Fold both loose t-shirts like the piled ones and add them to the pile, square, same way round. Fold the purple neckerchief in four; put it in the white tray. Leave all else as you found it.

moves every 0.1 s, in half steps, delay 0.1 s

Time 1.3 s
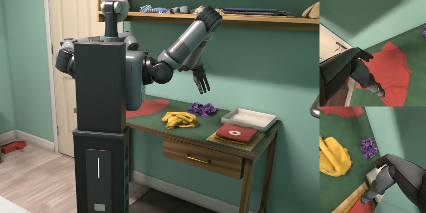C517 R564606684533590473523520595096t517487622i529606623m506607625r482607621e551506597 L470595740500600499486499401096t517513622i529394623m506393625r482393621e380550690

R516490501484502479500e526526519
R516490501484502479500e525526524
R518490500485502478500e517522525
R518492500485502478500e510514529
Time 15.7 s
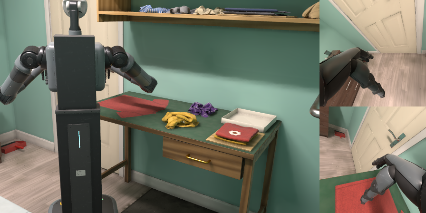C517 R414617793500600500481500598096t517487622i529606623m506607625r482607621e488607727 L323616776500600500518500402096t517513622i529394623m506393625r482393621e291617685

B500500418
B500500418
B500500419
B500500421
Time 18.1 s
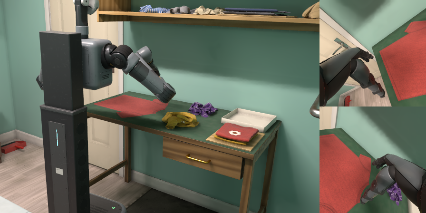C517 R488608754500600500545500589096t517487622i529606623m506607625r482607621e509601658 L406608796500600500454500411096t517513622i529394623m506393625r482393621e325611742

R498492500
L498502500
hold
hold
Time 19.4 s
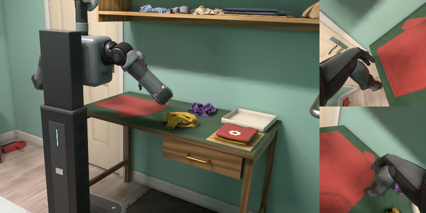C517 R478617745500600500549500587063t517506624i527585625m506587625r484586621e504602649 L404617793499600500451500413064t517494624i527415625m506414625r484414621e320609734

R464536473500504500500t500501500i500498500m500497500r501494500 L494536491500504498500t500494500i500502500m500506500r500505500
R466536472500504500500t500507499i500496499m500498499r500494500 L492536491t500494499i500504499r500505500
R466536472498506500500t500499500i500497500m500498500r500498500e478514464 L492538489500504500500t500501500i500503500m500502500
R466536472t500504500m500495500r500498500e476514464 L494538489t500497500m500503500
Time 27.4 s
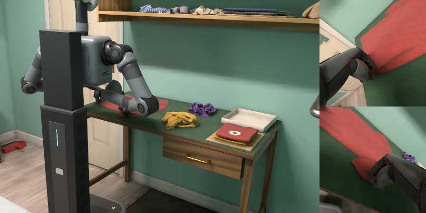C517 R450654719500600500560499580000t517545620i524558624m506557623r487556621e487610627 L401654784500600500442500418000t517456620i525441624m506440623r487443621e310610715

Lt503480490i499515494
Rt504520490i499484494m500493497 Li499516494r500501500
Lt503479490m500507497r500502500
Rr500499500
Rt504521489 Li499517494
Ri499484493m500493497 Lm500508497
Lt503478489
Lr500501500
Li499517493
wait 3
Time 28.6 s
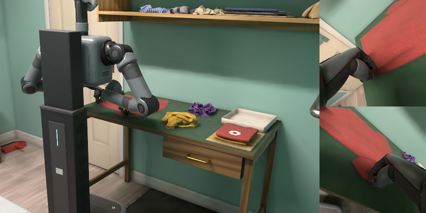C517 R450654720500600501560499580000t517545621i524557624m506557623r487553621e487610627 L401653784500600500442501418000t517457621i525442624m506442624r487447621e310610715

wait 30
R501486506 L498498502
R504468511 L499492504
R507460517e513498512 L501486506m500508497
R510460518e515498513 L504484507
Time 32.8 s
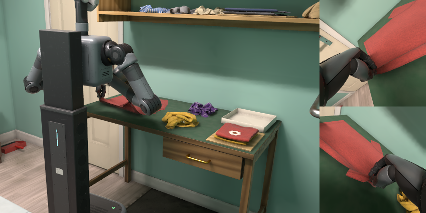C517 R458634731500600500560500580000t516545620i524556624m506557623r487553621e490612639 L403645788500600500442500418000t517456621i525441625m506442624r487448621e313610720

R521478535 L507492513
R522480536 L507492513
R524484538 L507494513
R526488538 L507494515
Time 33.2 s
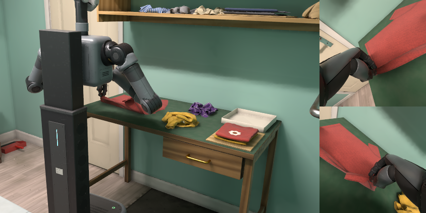C517 R463629739500600500560500580000t516545620i524556624m506557623r487553621e491613646 L405643790500600500442500418000t517456621i525441625m506442624r487448621e314611723

R526490538 L507496515
R524494538 L507498515
R524496540 L507498515
R524500538e513490516 L507500513
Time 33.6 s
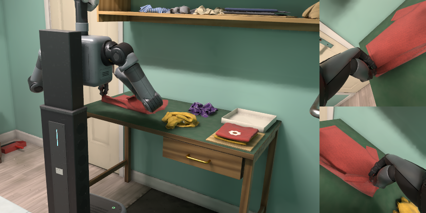C517 R469628747500600500560500580000t516545620i524556624m506557623r487553621e492612652 L407642793500600500442500418000t517456621i525441625m506442624r487448621e317611726

R515500524
L501502504
L498502500
hold
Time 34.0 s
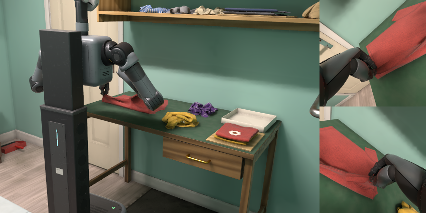C517 R472627751500600500560500580000t516545620i524556624m506557623r487553621e494611656 L408642795500600500442500418000t517456621i525441625m506442624r487448621e318611728

hold
hold
hold
L498504500
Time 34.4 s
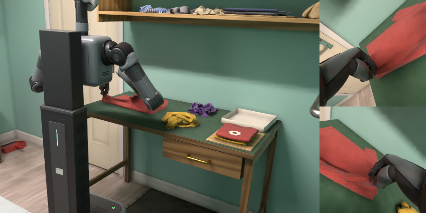C517 R472627751500600500560500580000t516545620i524556624m506557623r487553621e494611655 L408642795500600500442500418000t517456621i525441625m506442624r487448621e318611728

hold
hold
hold
hold
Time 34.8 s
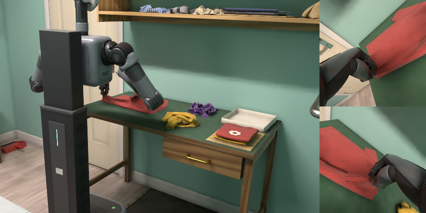C517 R472627751500600500560500580000t516545620i524556624m506557623r487553621e494611655 L408642795500600500442500418000t517456621i525441625m506442624r487448621e318611728

hold
hold
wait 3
R509504516 L502502508
R521508533 L507502513
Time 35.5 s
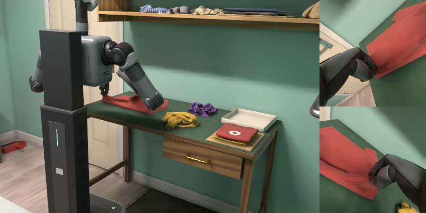C517 R472627751500600500560500580000t516545620i524556624m506557623r487553621e494611655 L408642795500600500442500418000t517456621i525441625m506442624r487448621e318611728

R524512540 L509506515
R524514540 L507506515
R524516538 L505508513
R521518535 L506508511
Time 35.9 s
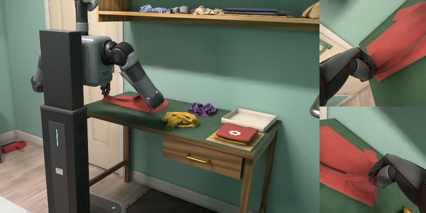C517 R477630758500600500560500580000t516545620i524556624m506557623r487553621e494610660 L410643797500600500442500418000t517456621i525441625m506442624r487448621e320611730

R521524533 L506510511
R521526533 L507510513
R520530531 L504512511
R518532529 L504514511
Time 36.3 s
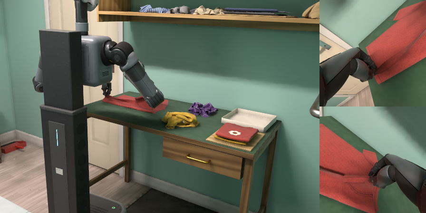C517 R482634765500600500560500580000t516545620i524556624m506557623r487553621e494610663 L412644800500600500442500418000t517456621i525441625m506442624r487448621e322611732

R515534525 L504516509
R513534524e505496503 L504516509
R513536522e505496503 L504516507
R512538518e502500502 L502516508
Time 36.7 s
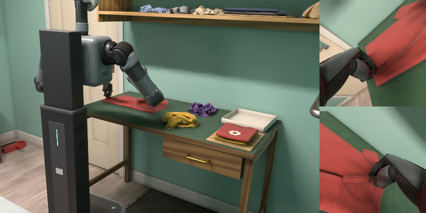C517 R486641771500600500560500580000t516545620i524556624m506557623r487553621e494609666 L413647802500600500442500418000t517456621i525441625m506442624r487448621e324612732

R509540516 L501518506
R507538513 L501516504
R504524507 L500512502
hold
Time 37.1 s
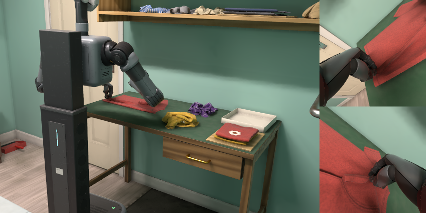C517 R489649774500600500560500580000t516545620i524556624m506557623r487553621e494610667 L414651803500600500442500418000t517456621i525441625m506442624r487448621e325613733

hold
hold
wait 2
R495492497 L496496499
R493484493 L493492495
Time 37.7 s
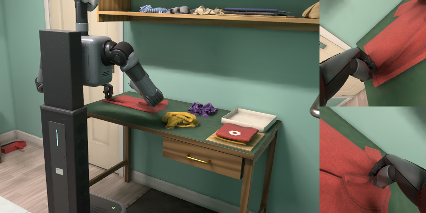C517 R489650775500600500560500580000t516545620i524556624m506557623r487553621e494610667 L414651803500600500442500418000t517456621i525441625m506442624r487448621e325613733

R492480491 L493490493
R492480491 L492492491
R492484491 L493494493
R492490491 L493496495
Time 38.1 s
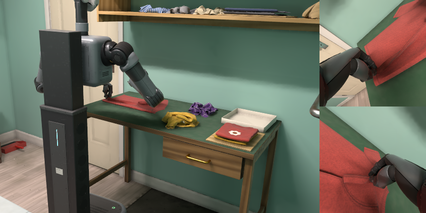C517 R488646773500600501560499580000t516545620i524556624m506557623r487553621e494610666 L413649802500600500442500418000t517456621i525441625m506442624r487448621e324612732

R492498491 L493500495e494496501
R492506491 L493506493
R492514491 L495510493
R493518493 L495512493
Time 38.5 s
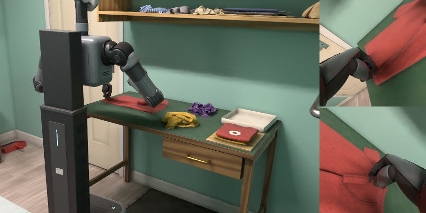C517 R486645771500600500560500580000t516545620i524556624m506557623r487553621e494610665 L412649800500600500442500418000t517456621i525441625m506442624r487448621e322612731

R493522493 L495512495
R492520491 L495512495
R495512495 L495508497
hold
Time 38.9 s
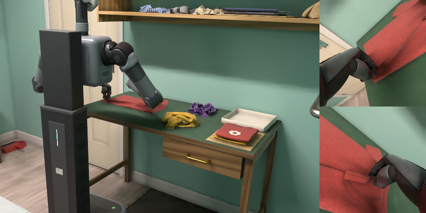C517 R485649769500600500560500580000t516545620i524556624m506557623r487553621e493611663 L411651799500600500442500418000t517456621i525441625m506442624r487448621e321612730

hold
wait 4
R498502502t504520490i499486494 L498502502t503478489i499517493
R499502504t502510496i499492497m500497499r500502500 L501502504t502488495i499511496m500504498r500497500
R501502506t501495501i500500499m500501500r499506500 L501504506t500503501i500502499m500499500r499493500
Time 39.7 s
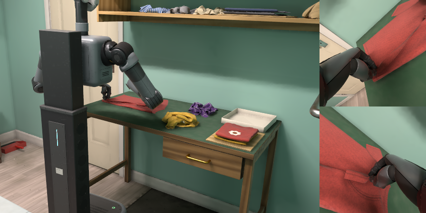C517 R485650769500600500560500580000t516545620i524556624m506557623r487553621e493611662 L411651799500600500442500418000t517456621i525441625m506442624r487448621e321612730

R501502506t501489503i500504501m500503501r499507500 L501504506t499510502i500499500m500498500r499493500
R501502506t501483503i501508501m500507501r499508500 L501502506t499515502i501495500m500494500r499492500
R501502506t500489502i500505501m500504501r500504500 L501500506t500511502i500496501m500497501r500497500
R501502506t500491501i501507500m500506500r499506500 L501502504t500509500i501493500m500494500r499494500
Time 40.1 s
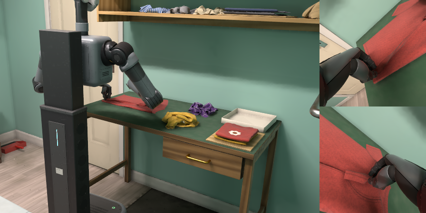C517 R486650770500600500560500580008t517535623i525560625m506560624r486560621e493611663 L412651800500600500442500418009t517465623i525440624m506440624r486440621e322612730

R501502504t500498500i500502500m500502500r500502500 L501502504t500502500i500498500m500498500r500497500
R501502504t500495500i501506500m500506500r499506500 L501502506t500505500i501494500m500494500r499493500
R501502504t500499500i500502500m500502500r500502500 L501502506t500502500i500498500m500498500r500497500
R501502506t500494500i501506500m500506500r499507500 L501502504t500506500i501494500m500494500r499494500
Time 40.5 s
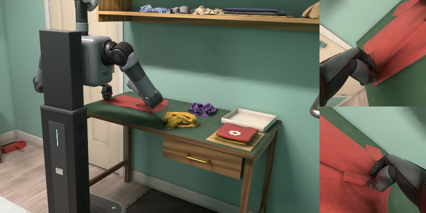C517 R486650771500600500560500580021t517528624i525566625m506566625r486566621e493611664 L412651801500600500442500418022t517472624i525434625m506434624r486434621e323612731

R501502506t500498500i500502500m500502500r500502500 L501502504t500502500i500498500m500498500r500499500
R501502506t500493500i501506500m500507500r499507500 L501502506t500506500i501494500m500493500r499494500
R501502504t500498500i500501500m500502500r500501500 L501502506t500502500i500498500m500498500r500498500
R501502504t500493500i501506500m500506500r499506500 L501502506t500507500i501494500m500494500r499493500
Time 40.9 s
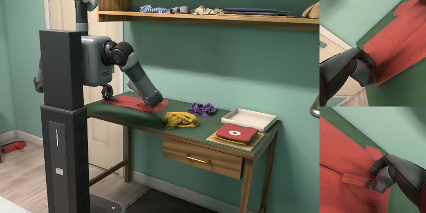C517 R487650772500600500560500580031t517523624i526571625m506571625r485571621e493611665 L413651801500600500442500418031t517477624i526429625m506429624r485429621e323612732

R501502504m500505500 L501502504i500495500m500495500
Rt500495500r500504500
R498500502i500502500r500502500
hold
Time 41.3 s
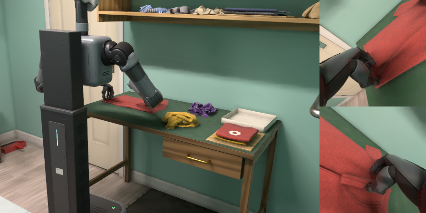C517 R487651772500600500560500580043t517517624i526576625m506577625r485577621e493611665 L413651802500600500442500418044t517483624i526423625m506423624r485423621e324612732

hold
R504502511 L504500511
R512502520 L510500520
R515502525 L513502524
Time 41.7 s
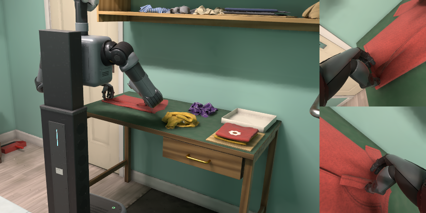C517 R488650774500600500560499580045t517516624i526577625m506578625r485578621e493611666 L414651804500600500442500418045t517484624i526423625m506422624r485422621e325612733

R513502526e509490516 L515504524
R513502526 L515502524
R515502524 L513500524
R515500525 L513502524
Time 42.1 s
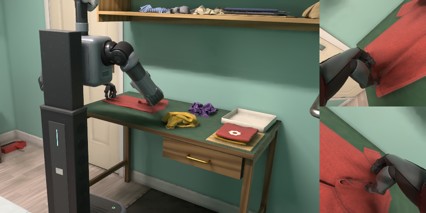C517 R492651779500600500560500580045t517516624i526577625m506578625r485578621e494609671 L417651809500600500442500418045t517484624i526423625m506422624r485422621e329612737

R513502526 L513502524
R513502526 L513502522
R515502524 L513502522
R515500525 L515502522
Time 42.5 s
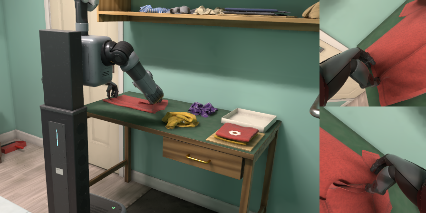C517 R495651785500600500560500580045t517516624i526577625m506578625r485578621e494608675 L421651813500600500442500418045t517484624i526423625m506422624r485422621e333611740

R513500524 L513502522
R511496522 L511496522
R510492518 L511492522
R509488516 L512490520
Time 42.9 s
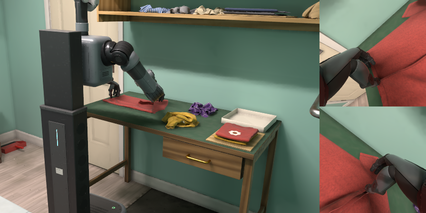C517 R498650789500600500560500580045t517516624i526577625m506578625r485578621e493606680 L424651818500600500442500418045t517484624i526423625m506422624r485422621e337610744

R509490515 L512490518
R507490517 L512488520
R507490517 L510490518
L505494513
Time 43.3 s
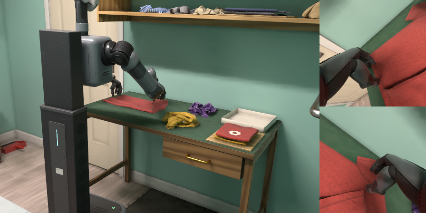C517 R501648793500600500560500580045t517516624i526577625m506578625r485578621e494604683 L427648822500600500442500418045t517484624i526423625m506422624r485422621e340609747

hold
R498500500
hold
R501500504t500502500i500499500r500499500 L498502502t500499500i500501500m500501500r500501500
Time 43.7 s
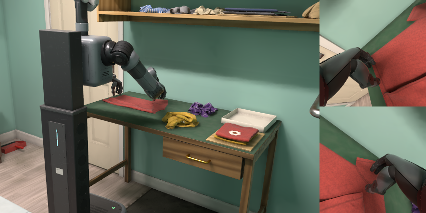C517 R501647793500600500560500580045t517516624i526577625m506578625r485578621e494604684 L427648823500600500442500418045t517484624i526423625m506422624r485422621e342608748

R507502517500498500500t500501500m500499500 L509504515
R516504529500496500500t500502500i500498500m500498500r500498500 L520504527t500498500i500503500m500503500r500502500
R519504535500494500500t500504500i500498500 L525504532t500496500i500502500m500501500r500502500
R521504535500494500500t500502500i500498500m500498500r500498500 L525504532t501491499i500504499m500502500r500503500
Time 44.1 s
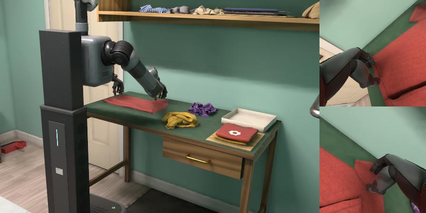C517 R504648798500600500559500581042t517518624i526576625m506576625r485576621e493602687 L430648827500600500442500418042t517482624i526425625m506424624r485424621e344607750

R521504535500494500500t500504500i500498500 L523502532500498500500t500498500i500502500m500501500
R519502535500496500500t500508498i500495499m500497499r500498500 L523502532t500493499i500505500m500503500r500503500
R519502535500496500500t500501500i500499500m500499500 L523502532t500501500i500501500m500502500
R519504535500494500500t500504500i500497500m500498500r500498500 L523504532t500498500i500502500m500501500r500503500
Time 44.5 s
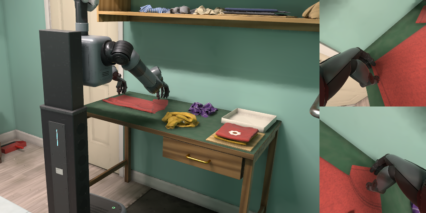C517 R508648805500600500555500583032t517524623i526572624m506574624r485574621e492598694 L435648834500600500443500418032t517476623i526429625m506426624r485427621e352604755

R519504535500494500500t500498500i500501500m500501500 L525504532t501492499i500505499m500503500
R518504531502494500500t500504500i500497500m500499500 L522504530502498500500t500501500i500501500m500501500
R510506520t500497500i500501500m500499500 L514506520t500495499i500503499m500503499
R504510507 L502510508t499505501i500498501m500501500
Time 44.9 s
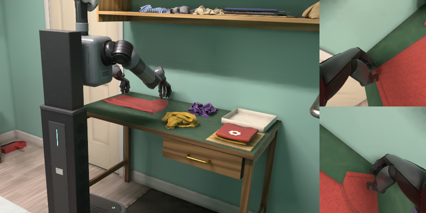C517 R513649812500600500552500586031t517525623i526571624m506573624r485573621e490593701 L441649840500600500444500417027t517473623i525431624m506429624r485429621e360600758

R498510500i500501500 L498512500
R498510498 L498512498
R498508500 L498508500
hold
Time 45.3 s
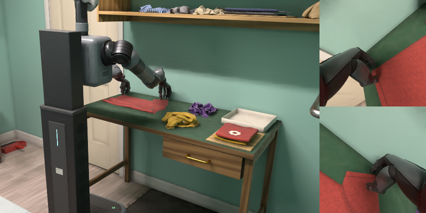C517 R513651812500600500552500586034t517521623i526572624m506573624r485573621e489593702 L441651840500600500444500417030t517476624i526430625m506429624r485429621e362600758

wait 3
L498502500
hold
R500502500
hold
hold
R498500500
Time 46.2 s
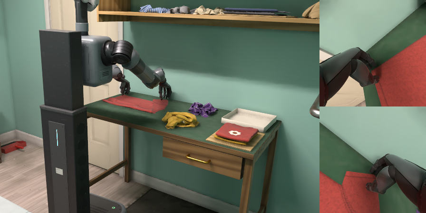C517 R513651812500600501552500586034t517521623i526572624m506573624r485573621e489593702 L441652840500600500444500417031t516477624i526430625m506430624r485429621e362600758

hold
R498502500 L498504500
R498508500 L498508498
R498512500 L497512496
R498514500 L497514496
R498512500 L498512498
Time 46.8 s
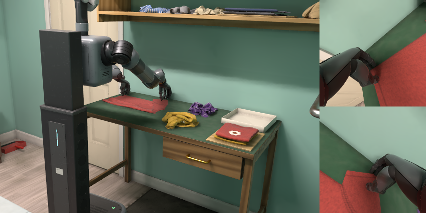C517 R513653812500600501552500586034t517521623i526572624m506573624r485573621e489593702 L441653840500600500444500417031t516477624i526430625m506430624r485429621e362601758

hold
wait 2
R498502500
R498504500 Lt501501500
hold
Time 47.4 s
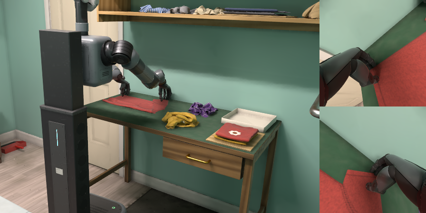C517 R513654812500600501552500586034t517521623i526572624m506573624r485573621e488594702 L441654840500600500444500417030t516476623i526430625m506430624r485429621e362601758

hold
R498502502
hold
Lt501502500
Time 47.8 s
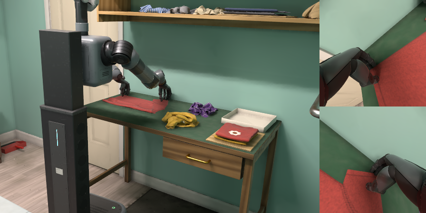C517 R513654812500600501552500586034t517521623i526572624m506573624r485573621e488594703 L441654840500600500444500417031t517476623i526430625m506430624r485429621e362601758

L498504500
hold
R500504500 L498506500t501502501
hold
R498504500t500501501
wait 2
Rt500502500i500498500m500498500r500498500 Lt500499500i500501499m500502500r500501500
Rt500507499i500497500m500499500r501494500 Lt500496499i500504499m500501500r501506500
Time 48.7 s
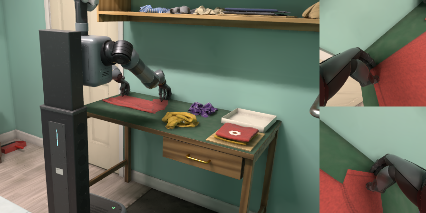C517 R513654812500600501552500586033t517522624i526572624m506572624r485573621e488594703 L440654840500600500444500417030t517476624i526430625m506430624r485430621e362601758

Rt501513497i500494499m500497499 Lt500492499i500506499m500501500
Rt501514497i500494499m500497500r500496500 Lt501490498i500506499m500502499
Rt501508498i500497499r500497500 Lr500503500
Rt500505499i500497500m500497500 Lt501490497i500505499m500503499
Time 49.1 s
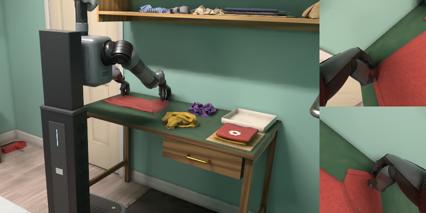C517 R513655812500600501552500586017t517534622i525566624m506569624r486567621e488594703 L440654840500600500444500417020t517470623i525436624m506432624r486435621e362601757

Rt500501500r500497500 Lt501493499r500502500
Rt500506498i500496499m500497499 Lt501489497i500506499m500504500r500502500
Rt500505499i500496499m500497499r500498500 Lt501491498i500505499m500504500r500502500
Rt501509497i500494498m500496499r500498500 Lt501489496i499507498m500505499r500503500
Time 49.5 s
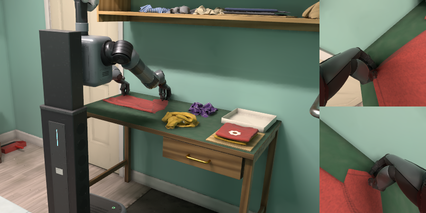C517 R513655812500600501552500586010t518538620i525562623m506566623r486564621e488594703 L440654840500600500444500417006t518460620i525442623m506435623r486438621e362601757

Ri500496499 Lt500493498m500504499r500503500
Rt502513495i499492498m500494499r500498500 Lt500493497i499506498m500504499r500503500
Lt500494498
Rt502513495i499491497m500495499r500498500 Lt501488495i499510497m500504499r500502500
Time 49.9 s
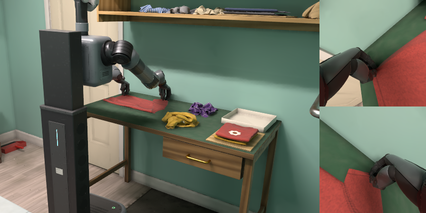C517 R513655812500600501552500586000t518546618i525558622m506561622r486561621e488594703 L441654840500600500444500417001t518458620i525442623m506439623r486441621e362601757

Ri499490496m500496499r500497500
Rt502512495i499488496m500496499r500497500 Lt502483493i499513496m500505499
Rr500497500 Lt502482492i499514495m500505499r500501500
Rt502513494i499487496m500497500 Lt502481491i499515494m500506498r500502500
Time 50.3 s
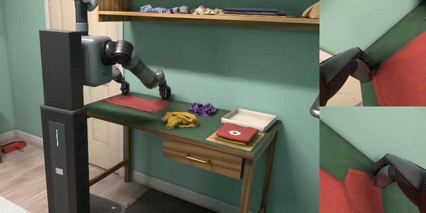C517 R513655812500600501552500586000t518549618i524557623m506557622r486558621e488594703 L441654840500600500444500417000t518458620i524442624m506441623r487443621e362601757

Rt503514493m500497499r500498500 Lt502480491i499516494m500506498r500503500
Rt503515493i499486495m500496499r500498500 Lm500506498
Rm500495499r500497500 Lt503479490
Lt503478490i499517493m500506498r500501500
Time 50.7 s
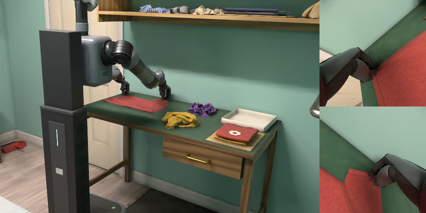C517 R513655812500600501552500586000t516551618i524556624m506555622r487556621e488594703 L441654840500600501444500417000t518458621i524443624m506443623r487446621e362601757

Rt504514493i499485494 Lr500501500
Rm500495498r500499500 Lm500507497
Rr500499500 Lt503478489i499518493r500501500
Lr500501500
Rm500495498r500499500
Lt503477489r500501500
Rt504515493 Li498518492
Rt504515492 Lm500507497
R498494498i499484494m500494498 L498500500
R495478493t504515492r500499500e521498484 L496494499i498519492
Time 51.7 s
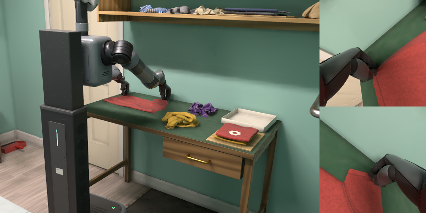C517 R513655812500600501552500586000t516551619i524556624m506555623r487553621e488594703 L441654840500600501444500417000t518457621i524442625m506444623r487448621e362601757

R490466490t504516492i499484493e526500478 L495488497
R487462486i499484493m500494497 L495484495
R486464482r500499500 L495484493r500501500
R486464480t504517491i499484493 L493484493
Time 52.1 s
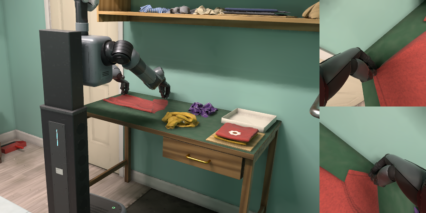C517 R511649810500600501552499586000t516551619i524556624m506554623r487552621e492594699 L440652839500600500444500417000t518457621i524442625m506444623r487448621e360601757

R482468479 L493486493
R481470477 L492488491
R478472474 L492488491
R480474471t504514493i499485494 L490490490
